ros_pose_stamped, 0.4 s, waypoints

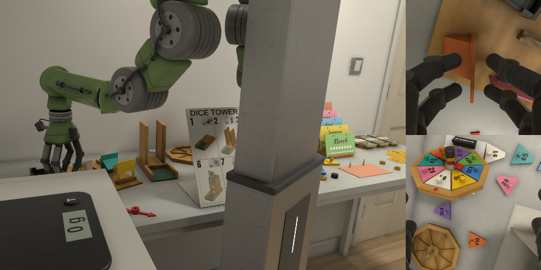R 174 -530 314, 9 -33 -94, -97 18 -16, 126, tips 18 -74 147, 18 74 147, -18 74 147, -18 -74 147. L 442 213 81, 0 -1 -100, 28 -96 1, 23, tips 19 20 147, 18 -20 146, -18 -20 147, -18 20 146. Base. Camera -418 687 460, 59 -77 -26, -78 -62 6
right_pose: {position: {x: 0.1741, y: -0.5297, z: 0.3139}, orientation: {x: 0.620, y: -0.765, z: 0.157, w: 0.068}}
right_gripper: {position: 0.1261}
right_thumb: {thumb_x: 0.0184, thumb_y: -0.0739, thumb_z: 0.1467}
right_index: {index_x: 0.0184, index_y: 0.0737, index_z: 0.1467}
right_middle: {middle_x: -0.0184, middle_y: 0.0737, middle_z: 0.1467}
right_ring: {ring_x: -0.0184, ring_y: -0.0737, ring_z: 0.1467}
left_pose: {position: {x: 0.4417, y: 0.2128, z: 0.0812}, orientation: {x: 0.990, y: 0.139, z: -0.001, w: 0.003}}
left_gripper: {position: 0.0235}
left_thumb: {thumb_x: 0.0187, thumb_y: 0.0198, thumb_z: 0.1466}
left_index: {index_x: 0.0184, index_y: -0.0197, index_z: 0.1465}
left_middle: {middle_x: -0.0184, middle_y: -0.0201, middle_z: 0.1467}
left_ring: {ring_x: -0.0184, ring_y: 0.0201, ring_z: 0.1464}
base: {forward: 0.0000, left: 0.0000, turn_left: 0.000}

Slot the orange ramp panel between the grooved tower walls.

right_index: {index_x: 0.0184, index_y: 0.0736, index_z: 0.1467}
right_middle: {middle_x: -0.0184, middle_y: 0.0736, middle_z: 0.1467}
left_pose: {position: {x: 0.4410, y: 0.2134, z: 0.0788}, orientation: {x: 0.990, y: 0.139, z: 0.000, w: 0.003}}
left_gripper: {position: 0.0206}
left_thumb: {thumb_x: 0.0187, thumb_y: 0.0168, thumb_z: 0.1465}
left_index: {index_x: 0.0184, index_y: -0.0177, index_z: 0.1465}
left_middle: {middle_x: -0.0184, middle_y: -0.0171, middle_z: 0.1467}
left_ring: {ring_x: -0.0184, ring_y: 0.0181, ring_z: 0.1464}
